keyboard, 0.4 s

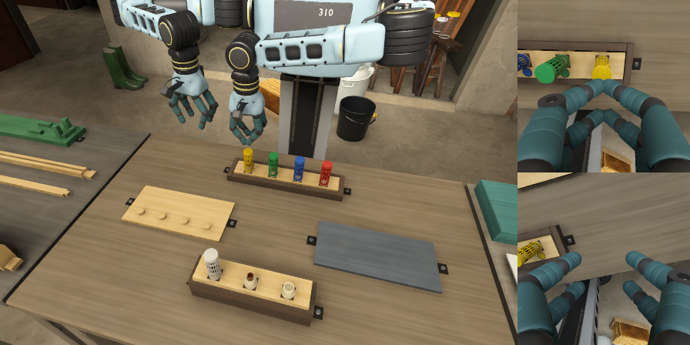R -170 434 662, 0 100 0, -89 0 46, 44, tips 19 -30 131, 19 30 131, -19 30 131, -19 -30 131. L -32 468 626, 0 100 0, -97 0 24, 0, tips 18 5 131, 19 -6 131, -19 -6 130, -19 6 130. Base. Camera 598, -1 69 72, 100 1 0

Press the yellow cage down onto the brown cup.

R> x1 L> r11 z5 thumb 0 25 4 index 0 -27 7 middle 0 -24 6 ring 0 24 6
